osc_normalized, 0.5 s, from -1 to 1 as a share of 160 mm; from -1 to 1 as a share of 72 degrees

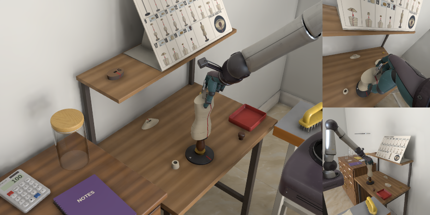R 503 37 266, 22 22 -95, 69 -72 -1, 41, tips 15 9 124, 15 84 125, 6 45 63, -10 42 56, -22 42 51. Base. Camera -146 976 1070, 54 -59 -60, -74 -67 0

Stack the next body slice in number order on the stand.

[-0.053, -0.253, -0.035, -0.003, -0.001, 0.098, -0.02, 0.000, -0.029, 0.001, 0.000, 0.048, 0.000, 0.000, -0.004, 0.048, 0.002, -0.009, 0.037, -0.001, -0.010, 0.017, 0.000, 0.000, 0.000]
